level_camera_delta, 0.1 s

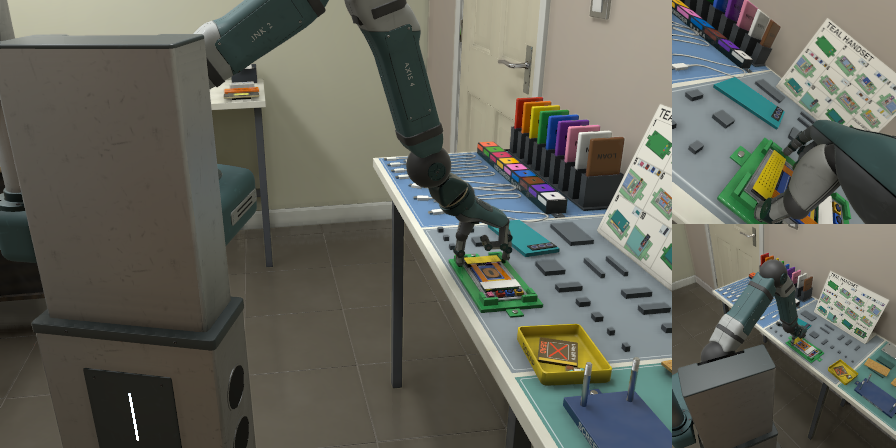R 264 542 1125, 2 99 11, 99 -4 13, 49, tips 15 3 124, 15 91 125, 6 44 74. Base. Camera 573, -1 38 92, 100 3 0

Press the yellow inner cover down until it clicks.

R500492500500500500499t500500500i500500500m500500499 B500500500
